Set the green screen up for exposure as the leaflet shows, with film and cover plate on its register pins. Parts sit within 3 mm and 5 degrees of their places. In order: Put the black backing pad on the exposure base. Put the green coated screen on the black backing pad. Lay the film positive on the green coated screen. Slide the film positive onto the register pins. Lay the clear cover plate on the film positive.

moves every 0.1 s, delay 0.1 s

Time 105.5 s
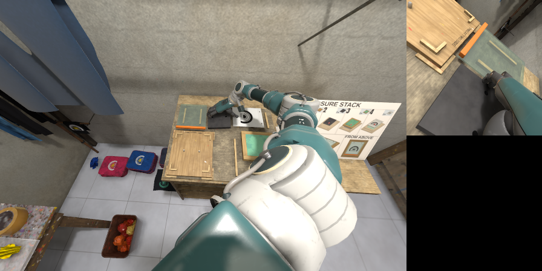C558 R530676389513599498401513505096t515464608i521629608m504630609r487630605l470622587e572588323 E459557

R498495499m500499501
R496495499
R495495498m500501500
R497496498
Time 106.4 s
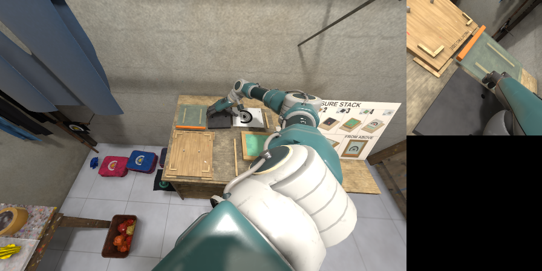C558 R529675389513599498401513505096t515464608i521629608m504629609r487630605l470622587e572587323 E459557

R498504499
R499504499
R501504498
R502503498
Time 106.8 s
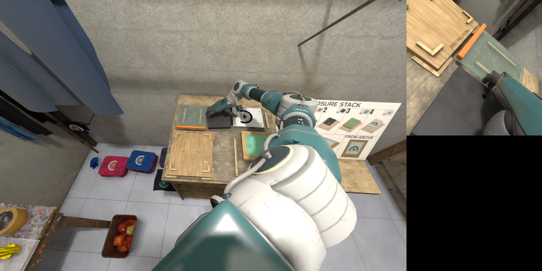C558 R528677389513599498401513505096t515464608i521629608m504629609r487630605l470622587e571589323 E459557

R503502498
R504501498
R504500498
R504500498
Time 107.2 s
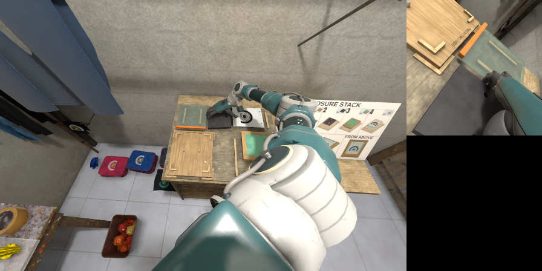C558 R530677389512599498401512505096t515464608i521629607m504631608r487630605l470622587e571589323 E459557

Ri500499501m500497501
Rm500497502
R499499498m500496502
R497499498
R497500499i500499501m500496502
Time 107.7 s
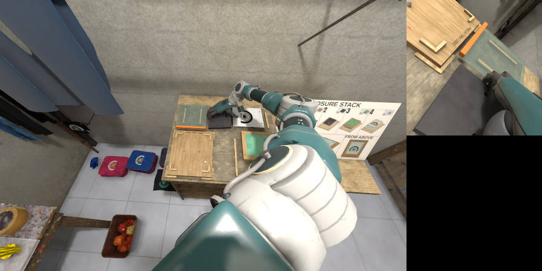C558 R530677389512599498401512505096t515464608i521629607m504631608r487630605l470622587e571589323 E459557

Ri500499501m500496502
hold
hold
R499500498
R498500498500500499500t500503502i500498502m500497503r500498502l500501500
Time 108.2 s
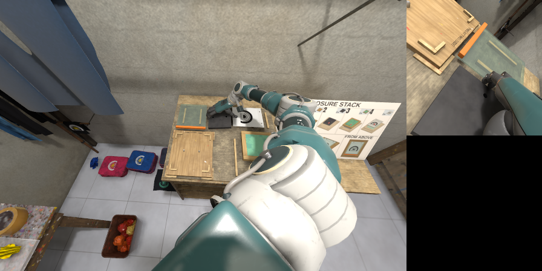C558 R529677389512599498401512505096t515464608i521628608m504629609r487630605l470622587e571590323 E459557

R497501499500500497500i500499501m500500501
R496500499501501496500t500505503i500498501r500495504l501497503
R497500498i500498501
R498498499501501498500t500504503i500497502m500498500r500496503l501497503
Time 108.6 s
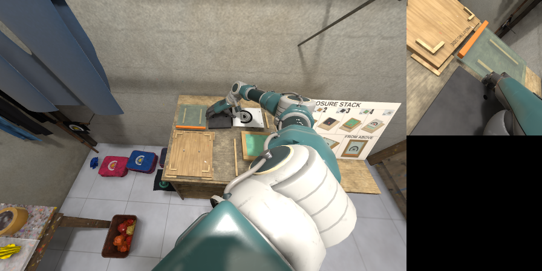C558 R528678389515599499401515506096t515469610i521627609m504628610r487626609l471620589e571589323 E459557

R498498499t500504503i500497502r500499501
R499499499500500499500t500504503i500497502m500499501
Rt500504503i500497502m500499501r500499501
R500499498t500501501i500498501l500500501
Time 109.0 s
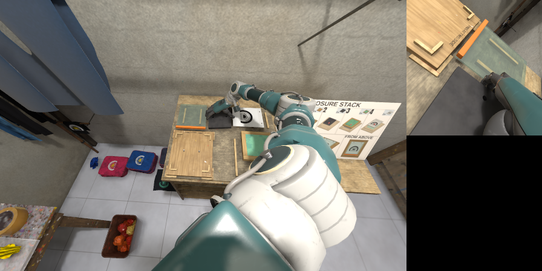C558 R527678389516599499402516506096t515474615i521624611m504626611r488625610l471619590e570589324 E459557

Rt500502501i500497501r500498501
Rt500502501i500497502
hold
Rt500503501m500499501l500499501
Rt500502501i500497502m500498501
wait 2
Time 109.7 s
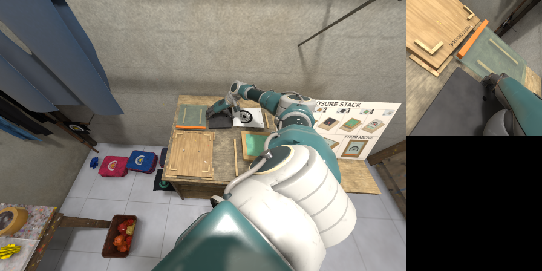C558 R527677389517599499402517506096t515476615i521623612m504624612r488624610l471618592e570589324 E459557

R500499498500500499500t500501500i500498501
Rt500499499i500500499m500501500r500501500e498497503
R501499499500500498500i500501499m500502499r500501499l500501499
R500499499500500497500t500498499i500502499r500502499l500502498
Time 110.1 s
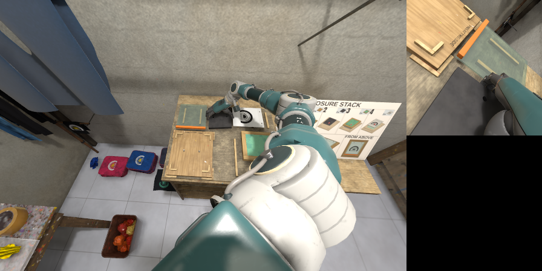C558 R528677389518598499402518506096t515476615i521624611m504625612r488624610l471618592e570587324 E459557

R499499498500500497500r500501499
R499499498500500497500t501499499
R499499498t501499499r500501499
hold
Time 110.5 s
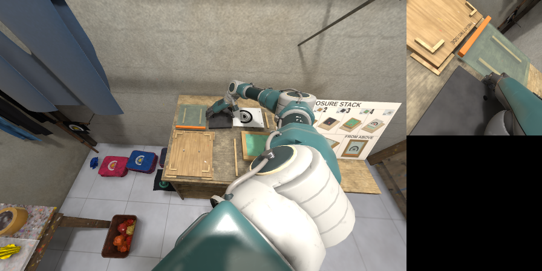C558 R528677389522598499403522506096t513475615i521626610m504626611r487626609l471619590e570587325 E459557

Rt502499499
Rt502499500i500498502m500499502r500497503l501497503
Rt502505504i500492506m500494506r500491507l501492507
Rt502511507i500488509m500490509r500487509l501489509
Rt501509505i500501499m500488508r500492505l500490507
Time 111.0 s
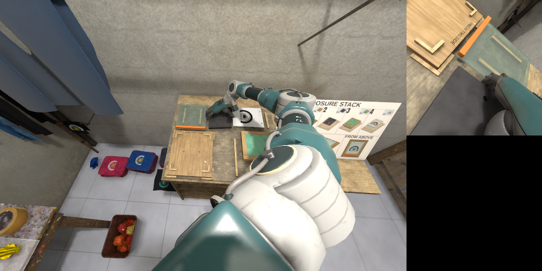C558 R527677389522598499403522506096t514476616i521622614m504622615r487622613l472614595e570587325 E459557

Rt500501501i500499500m500501499r500498501l500502499
Rt500501499i500498500m500502497r500498501
Rt499504501i500495503m500501498
Rt500506502m500498500
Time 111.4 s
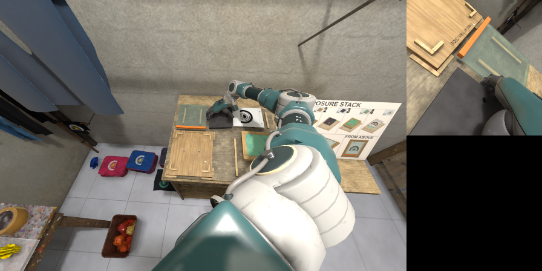C558 R527677389521598499403522506096t515476617i521621614m504621616r487620615l472613596e570587325 E459557

Rt500508503i500493504m500495502l499500500
Rt500509503r501496501l500498501
hold
Rr500497501
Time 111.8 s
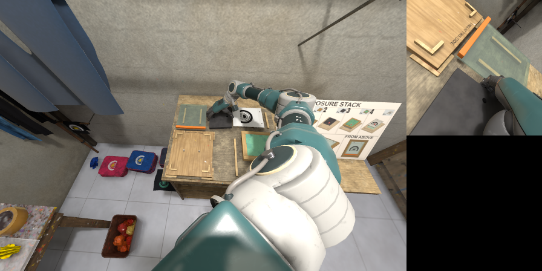C558 R528677389521598499403522506096t515478617i521619616m504619617r488618615l473609599e570587325 E459557

Rr500499500
Rm500497502
R500497499
R500494499t499507503i500494503m500496502l499502499
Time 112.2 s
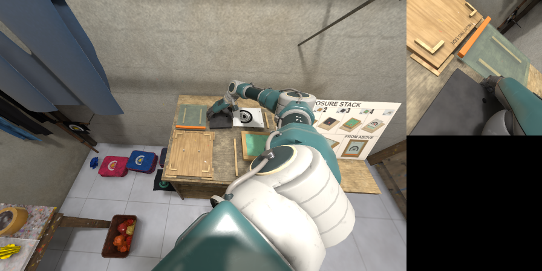C558 R528677389522598498403522506096t515480618i521618616m504618618r488618615l473608600e570587325 E459557

R500491499
R499488498t500508503l499501499
R499485497
R498483497t501509503m500497501
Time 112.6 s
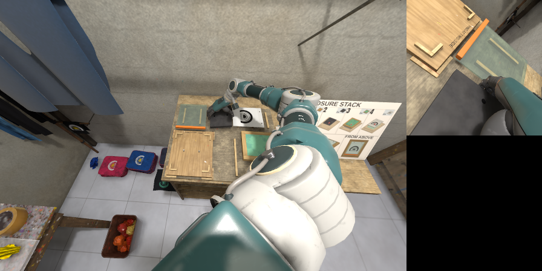C558 R527673389522598499403522506096t514480618i521617617m504617619r488617615l472609599e572584325 E459557

R495481493501500501500
R491480488
R488483481500500502500
R484487476
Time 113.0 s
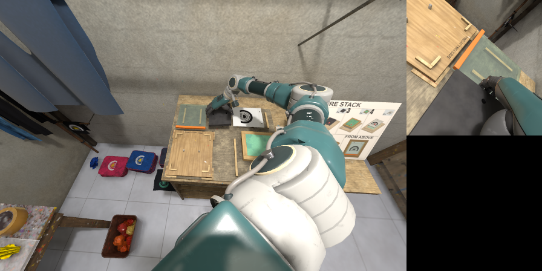C558 R524665384520598499402520506096t515481619i521617617m504616619r488617615l472609599e578579323 E459557

R480491473500500503500
R478495470500500503500
R478497468500500503500
R477498467500500503500
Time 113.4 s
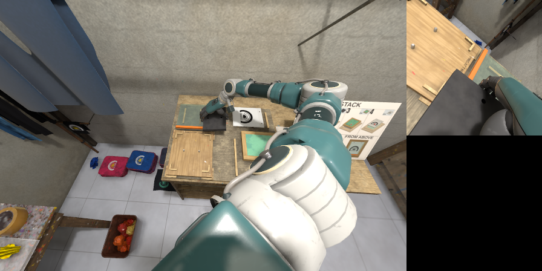C558 R515663372517599499402517506096t515482619i521617617m504616619r488617615l472609599e582575322 E459557

R477498467500500503500
R476499467500500504500
R476500467500500504500
R476502467500499504500t499507503m500496502l500499501
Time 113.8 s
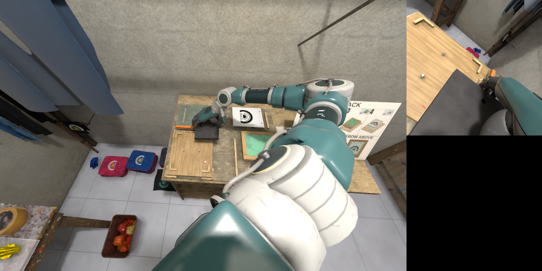C558 R505663359511599499401511506096t515482619i521617617m504616619r488617615l472609599e584574321 E459557

R476503467500499504500
R477504466500500504500
R477506466500500504500
R477508467500500504500
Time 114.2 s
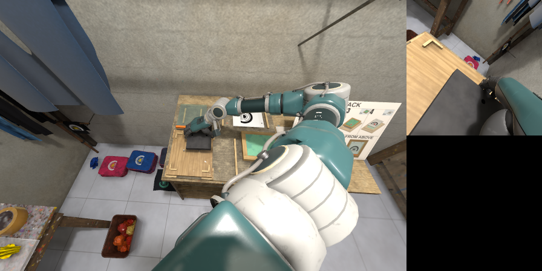C558 R494665345506600499400506506096t514482619i521616617m504616620r488617615l472608600e583577320 E459557

R478511471t500509503i500495503l500499501e493513501
R482513475
R488509484
R495504491
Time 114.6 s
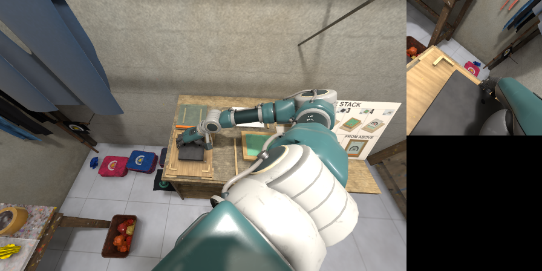C558 R487670335504600499400504506096t514482619i521616618m504616620r488617615l472607601e580583320 E459557

R498500496t501510503i499495502m500496501
hold
hold
hold
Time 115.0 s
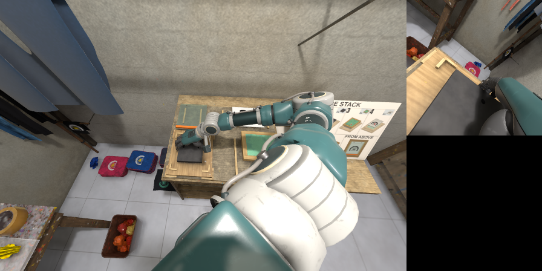C558 R486670334503600499400503506096t515483620i521616618m504616620r488617615l472607601e580583320 E459557

R500502497500500502500
R500504497500500504500t499507502
R500504497
R500504497500500502500t500505502i500497502m500497501
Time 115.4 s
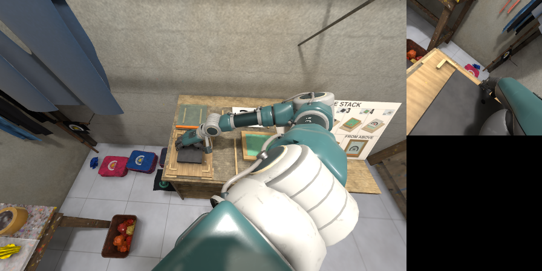C558 R486671334500600499400500506096t515483620i521616618m504615620r488617615l472607601e580584320 E459557

R500504497t500502500i500499500m500499500
R500503498t501500500i500501500m500501500r500501500
R500504499t500499500i500501499m500502499r500502499l500501499
R500504499t501498499i500502498m500502498r500503498l500502498
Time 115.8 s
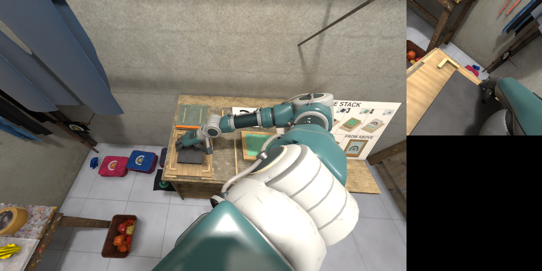C558 R486673334499600499400499506096t515481619i521618617m504617620r488618615l472607601e580584320 E459557

Rt500499499m500502498l500504497
Rt503499500i500501499r500499500l500502498
Rt502500500r500497501l500502498
Rt501500500l499502498
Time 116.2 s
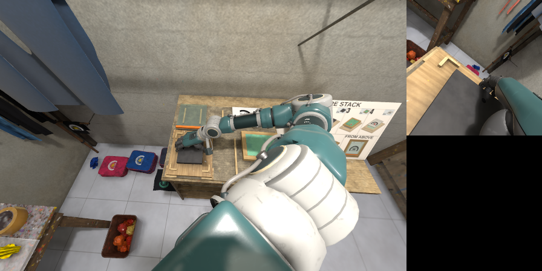C558 R486674334499600499400499506096t517478618i521620615m504619618r488619614l473606601e580585320 E459557

Rr500499501l499504497
Rt497502500r500499501
R500500498500499500500t497502500
R501500498t496501499i499501499m500501499r500499500l500503498
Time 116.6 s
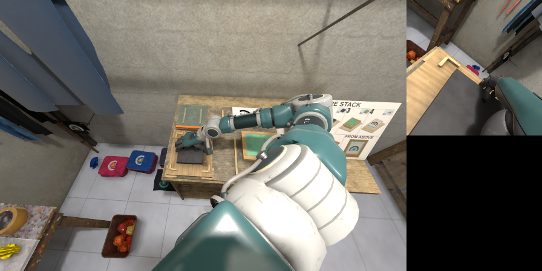C558 R486674334499600499400499505096t516479617i521620615m504620618r488619614l473606601e580585320 E459557

R501500498i499501499m500501499r500499500
R500501498t496500499i500501499m500501499r500499500l499504497
R499502498t498500498
R499503498t499500499l499503498
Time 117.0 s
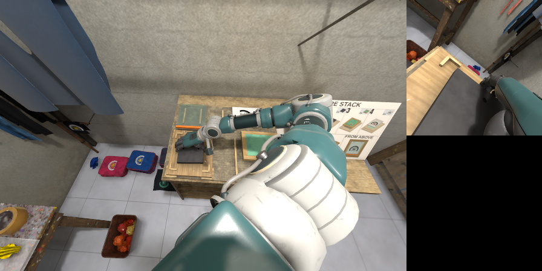C558 R486674334499600499400499505096t513479616i521622614m504621616r487620613l472609599e580585320 E459557

R500503498t500501499i500499501
R500504499t501501500
R500504498t502501500r501498501
R499504498t503498498i500501499m500501499r501500500l500503497
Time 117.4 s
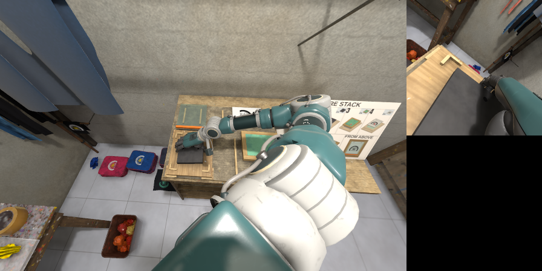C558 R486675334499600499400499505096t513480616i521622614m504621616r487621613l472611597e579586320 E459557

Rt502494495i500504496m500505495r501503497l500508493
Rt503493495m500505495r500504497
Rt506494495i500502497m500503497r500504497
R499502499i500500499m500501500r500503498l499504496
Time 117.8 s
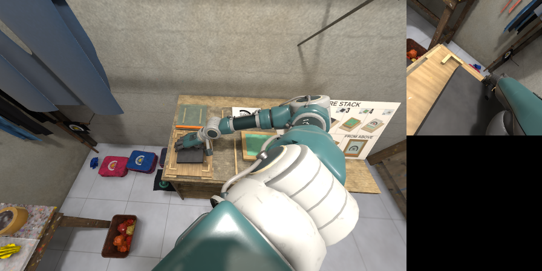C558 R486676334500600499400500505096t509479615i521626610m504626611r488625609l471618591e579586320 E459557

Rt509495496i500499501m500499501r500501499l499503497
hold
Rt512498497
Rt513496496
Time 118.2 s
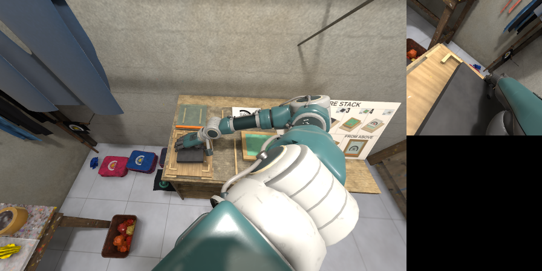C558 R486676334499600499400499505096t509478615i521626610m504625612r488626608l471621588e579586320 E459557

Rt514495496i500498501
Rt515496496i500498502
Rt514495496
Rt514496496i500497502
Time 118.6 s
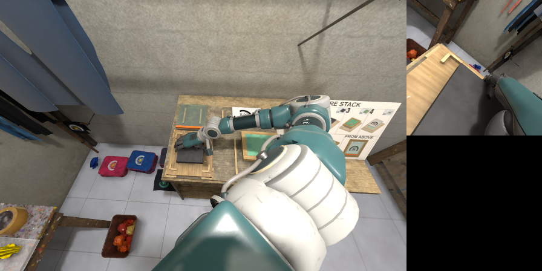C558 R486676334499600499400500505096t517478616i521626611m504625612r488626608l471621588e579586320 E459557

hold
Rt509497496
hold
Rt506497496
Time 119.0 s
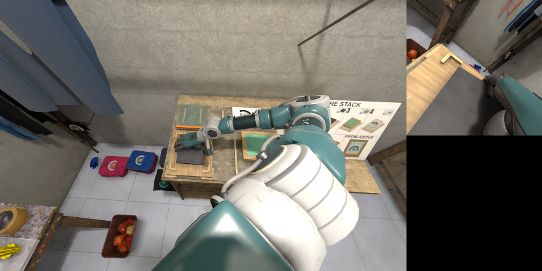C558 R486676334499600499400499505096t520478616i521625611m504625612r488626608l471621588e579586320 E459557

Rt505496496
Rt505497496
Rt504496496
Rt504497497i500498501
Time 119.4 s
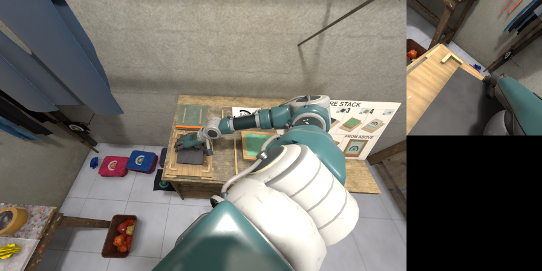C558 R486676334499600499400499505096t519480616i521624612m504625612r488626608l471621588e579586320 E459557

hold
hold
hold
hold
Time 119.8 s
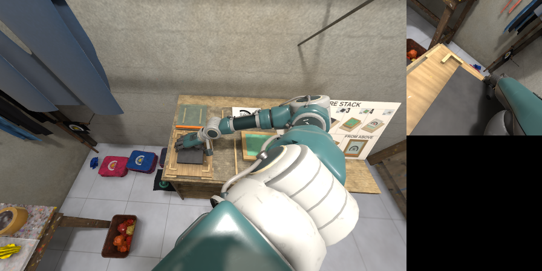C558 R486676334499600499400499505096t517479616i521623612m504625612r488626608l471621588e579586320 E459557

Ri500500501
Rt503496497i500501500
Rt503496497
hold
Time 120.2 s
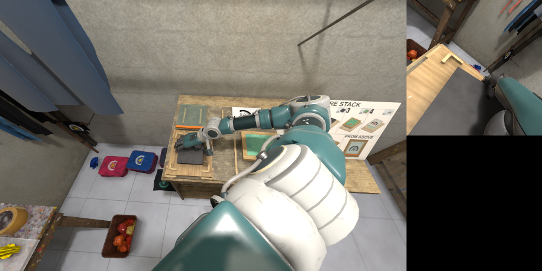C558 R486676334499600499400499505096t516478616i521625612m504625612r488626608l471621588e579586320 E459557

Rt505498498i500500499
Rt506499498
hold
hold
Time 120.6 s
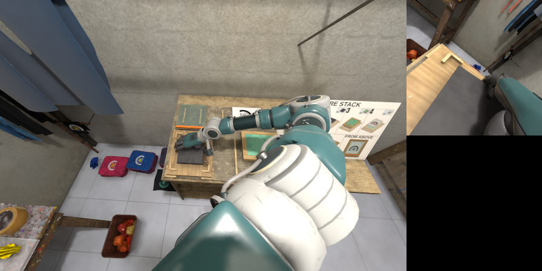C558 R486676334499600499400499505096t516479616i521624611m504625612r488626608l471621588e579586319 E459557

hold
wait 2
Rt506499498
hold
hold
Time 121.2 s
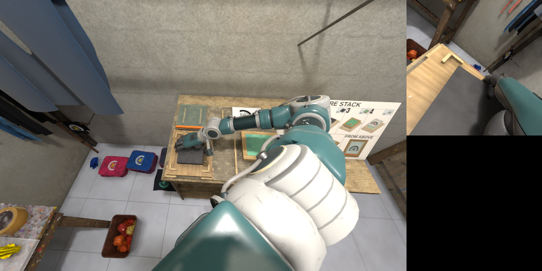C558 R486676334499600499400499505096t517480616i521624611m504625612r488626608l471621588e579586319 E459557

hold
hold
Rt505499499
R498500498
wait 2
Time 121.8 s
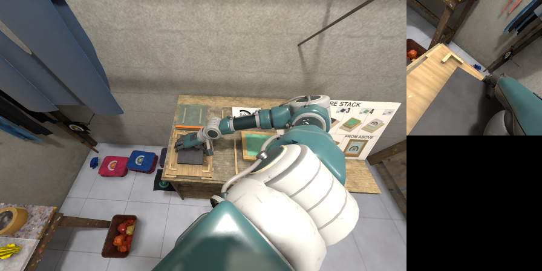C558 R486676334499600499400499505096t519480616i521624611m504625612r488626608l471621588e579586319 E459557

hold
Rt502499499
Rt502500499
Rt501500499
hold
R498499498
R498494498t501500499
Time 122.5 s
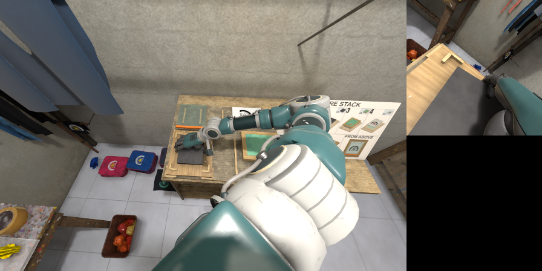C558 R486676334499600499400499505096t518481616i521624611m504625612r488626608l471621588e579586320 E459557

R498487498
R498479498
R499474498t501496498
R500482498
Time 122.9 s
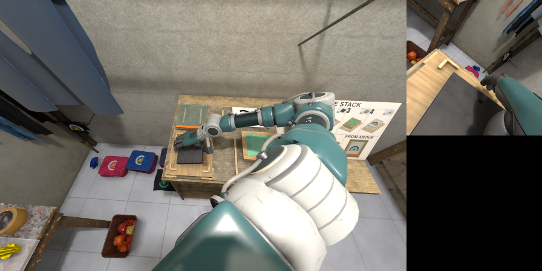C558 R486668334499600499400499505096t516481616i521624611m504625612r488626608l471621588e581582320 E459557

Rt500491497
R500499498t502490496
Rt502490495
R501499498t500499500i500499501m500498502r500497502l501497503
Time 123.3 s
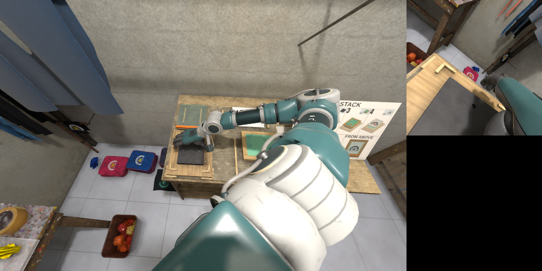C558 R486667334499600499400499505096t516470612i521624611m504625612r488626608l471621588e582580320 E459557

R507495497500499499500t500511507i500493506m500492506r500492506l501492508
R516489496500497498500t500510507i500489508m500488509r500488509l501489510
R530482494500493497500t500507504i500488508m500488508r500489508l501489509
R542478492500488495500t500503502i500488508m500488507r500488507l501489508
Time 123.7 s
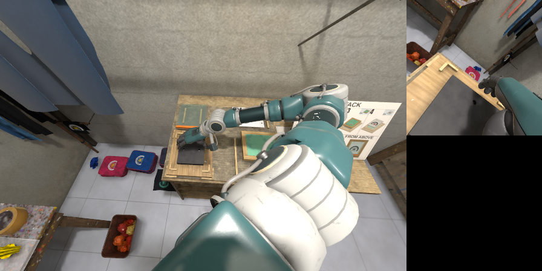C558 R494663332502600499400501499096t515480619i521614619m504614621r488615617l472610598e586572319 E459557

R549481491500484492500t500503501i500489506m500488504r500488505l500490506
R551487490500481490500t500503501i500488504m500488502r500488503l500490506
R549492490501478489500t500507503i500488502m500489501r500490501
R548494490502475488500t500509504i500491500m500488500r500488500
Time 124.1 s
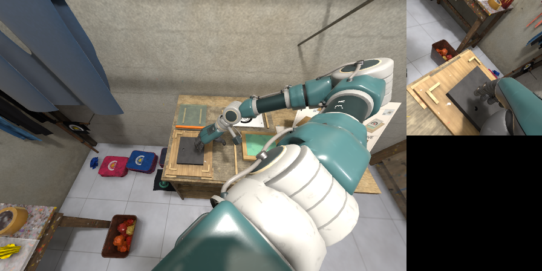C558 R515656329515599502405515473096t515485621i521599625m504599625r488600622l472598606e592555317 E459557

R546496490504473488500t500509503i500490500m500488500r499489500l500496502
R545497490505473488500t500509502i500487500m500488500r499489500l500492503
R544498491506474488500t500506500i500487500m500488500r500488500l500491503
R545499490507474488500t500509500i500489500m500494500r500489500l501490502
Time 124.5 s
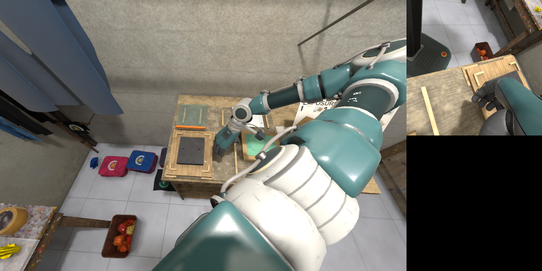C558 R536655326527595518427533440073t515496624i521584625m504584625r487585622l472590609e593545314 E459557

R548500490508474489500t500512500i500495500m500495500r500495500
R550502489509474491500t500513500i500497500m500496500r500497500l500496500
R551506489510474492500t500513500m500497500l500497499
R551509490510474492500t500502500i500498500l500497500
